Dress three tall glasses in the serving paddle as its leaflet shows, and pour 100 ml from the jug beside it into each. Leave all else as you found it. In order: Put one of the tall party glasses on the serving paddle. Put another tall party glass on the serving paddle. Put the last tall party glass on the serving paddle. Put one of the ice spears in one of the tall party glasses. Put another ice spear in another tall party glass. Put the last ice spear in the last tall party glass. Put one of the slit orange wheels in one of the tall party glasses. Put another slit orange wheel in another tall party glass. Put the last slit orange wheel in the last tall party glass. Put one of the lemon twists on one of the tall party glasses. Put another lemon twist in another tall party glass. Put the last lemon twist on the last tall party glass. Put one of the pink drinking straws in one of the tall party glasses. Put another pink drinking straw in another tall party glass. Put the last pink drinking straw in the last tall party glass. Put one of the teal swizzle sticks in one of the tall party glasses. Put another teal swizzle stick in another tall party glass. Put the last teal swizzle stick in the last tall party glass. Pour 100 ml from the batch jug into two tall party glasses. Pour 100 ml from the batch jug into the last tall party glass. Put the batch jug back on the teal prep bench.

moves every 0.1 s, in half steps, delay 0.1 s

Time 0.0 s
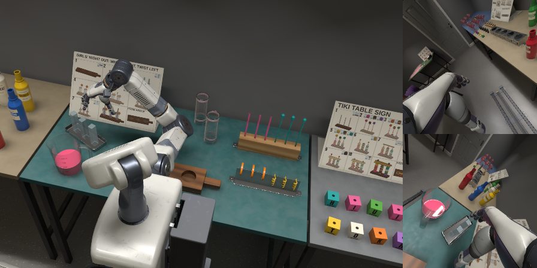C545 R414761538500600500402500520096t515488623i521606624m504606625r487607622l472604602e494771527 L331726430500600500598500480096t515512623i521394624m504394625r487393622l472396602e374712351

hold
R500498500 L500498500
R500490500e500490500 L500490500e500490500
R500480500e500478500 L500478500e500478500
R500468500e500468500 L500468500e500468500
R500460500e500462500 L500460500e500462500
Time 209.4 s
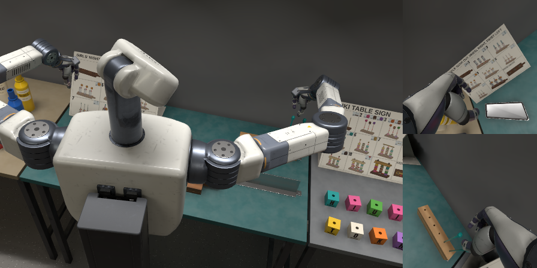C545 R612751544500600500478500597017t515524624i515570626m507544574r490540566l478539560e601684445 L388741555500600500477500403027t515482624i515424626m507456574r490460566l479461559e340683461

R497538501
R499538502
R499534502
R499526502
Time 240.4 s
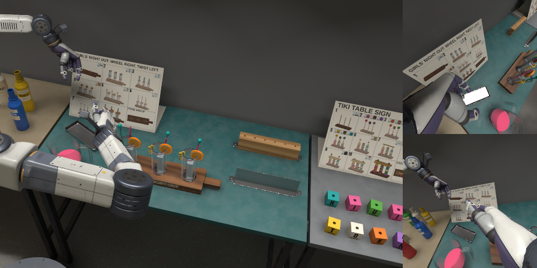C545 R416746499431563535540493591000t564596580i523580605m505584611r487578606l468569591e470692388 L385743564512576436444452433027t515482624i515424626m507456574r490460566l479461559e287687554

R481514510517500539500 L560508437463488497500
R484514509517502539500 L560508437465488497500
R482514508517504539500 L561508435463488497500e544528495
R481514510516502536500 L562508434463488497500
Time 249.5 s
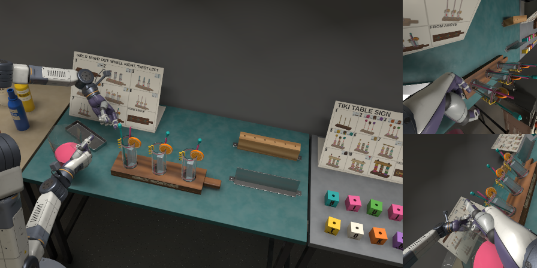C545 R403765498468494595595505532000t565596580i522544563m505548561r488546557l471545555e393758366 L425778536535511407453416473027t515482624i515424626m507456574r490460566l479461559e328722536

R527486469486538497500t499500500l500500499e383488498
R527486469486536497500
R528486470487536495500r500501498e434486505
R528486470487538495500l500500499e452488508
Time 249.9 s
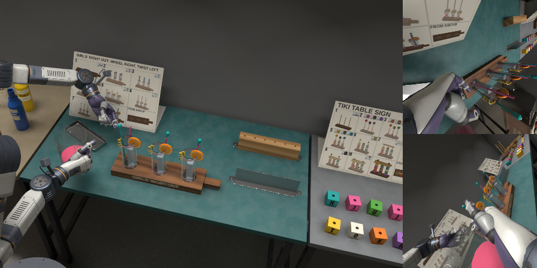C545 R410763492494504600600504506000t564596580i523544563m505548561r487545557l471545554e369755364 L425778536535511407453416473027t515482624i515424626m507456574r490460566l479461559e328722536

R526486471487538495500m500501497e471494508
R526486471486538497500e474498512
R526486471486536497500r500501498l500500499e482502514
R527486474488536498500i500500497e487504518
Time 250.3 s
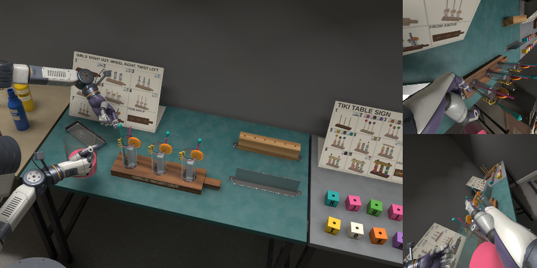C545 R416762487517513598599500483000t564596580i523544563m505547561r487545557l471545554e362753366 L425778536535511407453416473027t515482624i515424626m507456574r490460566l479461559e328722536

R527486474489536496500e491506522
R527486474487538495500e495510526
R527486474487538495500r500501498e499512530
R528486476487536495500l500500499e502516535
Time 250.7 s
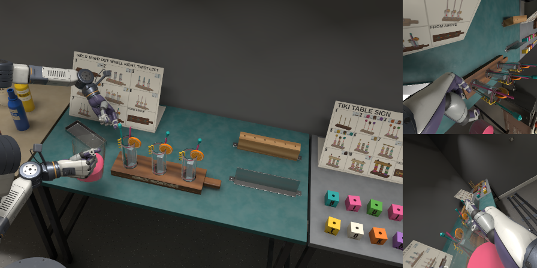C545 R423759480545522587589493456000t564596580i522543562m505547561r487545557l471545553e360755369 L425778536535511407453416473027t515482624i515424626m507456574r490460566l479461559e328722536

R528486476487536495500e505516536
R528486476487536495500e509518540
R528486476486536497500e512518541
R526486482486534497500e518520543
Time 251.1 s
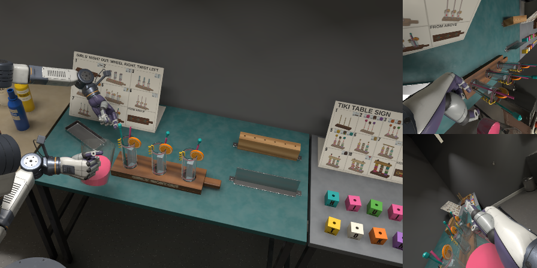C545 R429758475563526573577486438000t564596580i522543562m505547560r487545556l471545553e361758376 L425778536535511407453416473027t515482624i515424626m507456574r490460566l479461559e328722536

R524488488486528497500e525520542
R520490497487522499500e525518542
R517490506487518501500e520516542
R513490516486512503500e516512542
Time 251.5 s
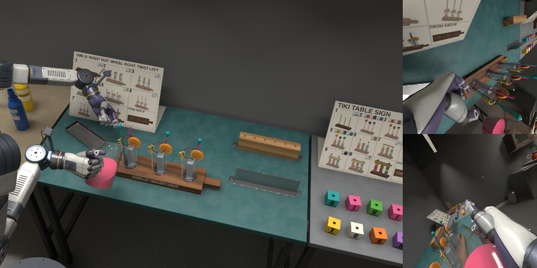C545 R435756471578532555562477425000t564596580i522543562m505547560r487545556l471545553e366762384 L425778536535511407453416473027t515482624i515424626m507456574r490460566l479461559e328722536

R509492523485506505500e517510539
R507492526486502508500e518510537
R506492528486500508500e520510538
R506492528488500508500e521508536
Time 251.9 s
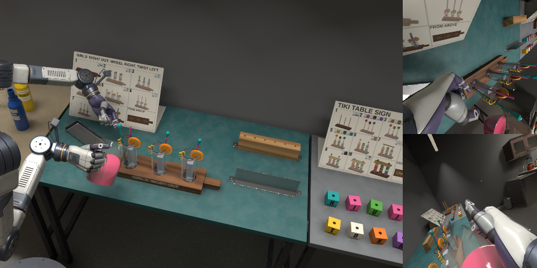C545 R437755476579539548560471425000t565595580i522543562m505547560r487545556l471545553e369764392 L425778536535511407453416473027t515482624i515424626m507456574r490460566l479461559e328722536

R505492527489500507500r500501498e521506534
R504494523489500507500e521504529
R504496519492498505500e519506522
R501496513494500504500e521504517
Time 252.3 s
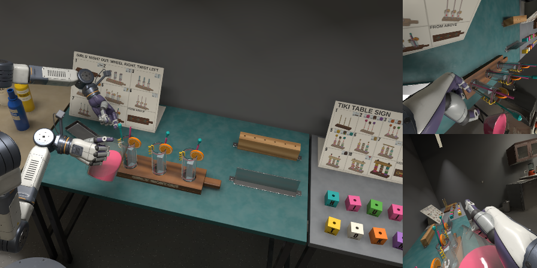C545 R438754481577546544561468428000t565595580i522543562m505547560r487545556l471545553e374765399 L425778536535511407453416473027t515482624i515424626m507456574r490460566l479461559e328722536

R501494509497500503500e521504512
R500496504497500503500e517502506
hold
hold
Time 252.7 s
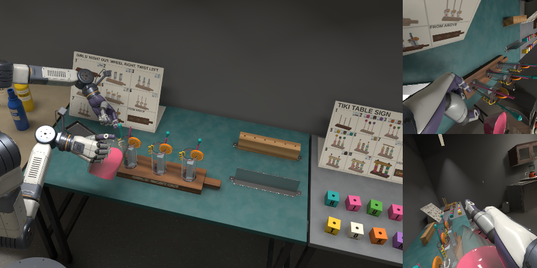C545 R439754483576548544562467429000t565595580i522543562m505547560r487545556l471545553e378766402 L425778536535511407453416473027t515482624i515424626m507456574r490460566l479461559e328722536

hold
hold
hold
hold
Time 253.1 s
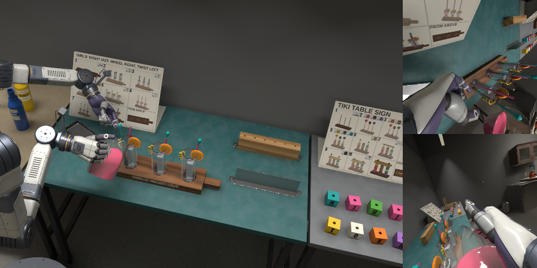C545 R439754483576548544562467429000t565595580i522543562m505547560r487545556l471545553e378766402 L425778536535511407453416473027t515482624i515424626m507456574r490460566l479461559e328722536

hold
R497496497
hold
hold
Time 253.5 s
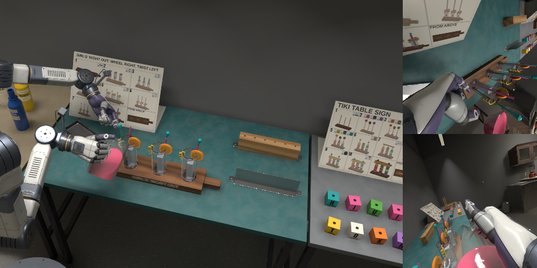C545 R439754482576548544562467429000t565595580i522543562m505547560r487545556l471545553e378766402 L425778536535511407453416473027t515482624i515424626m507456574r490460566l479461559e328722536

hold
hold
hold
hold
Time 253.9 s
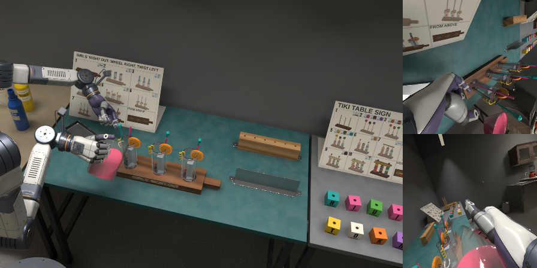C545 R439754482576548544562467429000t565595580i522543562m505547560r487545556l471545553e378766402 L425778536535511407453416473027t515482624i515424626m507456574r490460566l479461559e328722536

hold
hold
hold
hold
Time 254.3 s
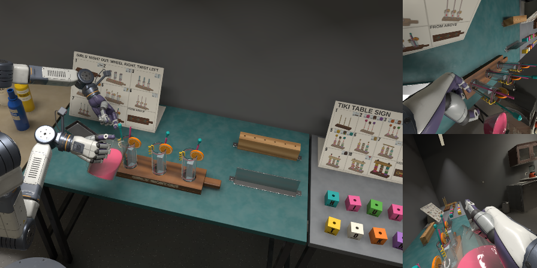C545 R439754482576548544562467429000t565595580i522543562m505547560r487545556l471545553e378766402 L425778536535511407453416473027t515482624i515424626m507456574r490460566l479461559e328722536

Ri500500497
hold
hold
hold
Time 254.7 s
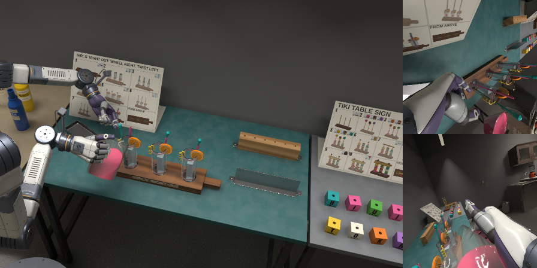C545 R439754482576548544562467429000t565595580i522543562m505547560r487545556l471545553e378766402 L425778536535511407453416473027t515482624i515424626m507456574r490460566l479461559e328722536

R499498502e509502504
R500498506497500503500e519502507
R502498511496498505500e522502515
R504498519495498509500e520500520
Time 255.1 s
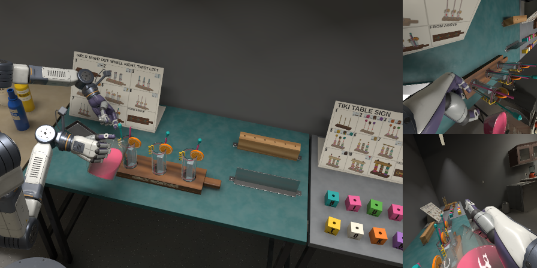C545 R439754483576549543562467429000t565595580i522543562m505547560r487545556l471545553e380766402 L425778536535511407453416473027t515482624i515424626m507456574r490460566l479461559e328722536

R504498523493498512500e522500527
R503496527491498512500e521500534
R503498527491498512500e520500533
R504498523489498511500e520498531
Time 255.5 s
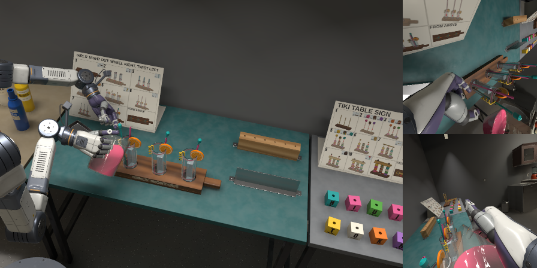C545 R439754488572556542565467432000t565595580i522543562m505547560r487545556l471545553e385766407 L425778536535511407453416473027t515482624i515424626m507456574r490460566l479461559e328722536

R504494519489498511500e522498526
R504494512490498509500e522498521
R502494507493498506500
R500494504494500504500
